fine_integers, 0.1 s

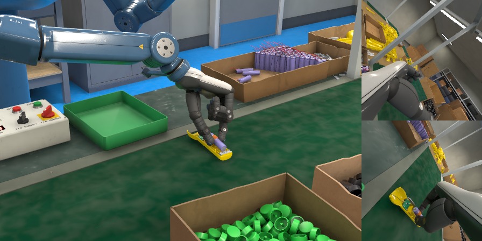R 726 -438 46, 26 -33 -91, 78 63 -1, 3, tips 22 49 177, 22 83 178, 10 63 90, -14 61 80, -31 59 72. L 791 -14 428, 30 -95 -1, -95 -30 11, 136, tips 21 15 175, 30 -148 177, 6 -149 178, -18 -150 173, -40 -147 146. Camera 822 -1603 647, -15 89 -43, 99 16 0
72582,-43791,4639,11807,24706,-2700,289,2223,4904,17654,2245,8305,17813,970,6341,8991,-1406,6105,7973,-3106,5907,7235,79104,-1401,42792,14698,-9655,13483,13630,2132,1543,17530,2995,-14844,17698,563,-14897,17792,-1783,-14995,17260,-3989,-14702,14587

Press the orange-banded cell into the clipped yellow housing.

72723,-43905,4368,11794,24699,-2700,0,2288,5492,17510,2335,7617,17585,963,6341,9005,-1427,6058,7923,-3034,5885,7292,79103,-1400,42791,14690,-9656,13492,13630,2132,1542,17530,2995,-14843,17699,563,-14896,17792,-1783,-14995,17259,-3989,-14701,14587
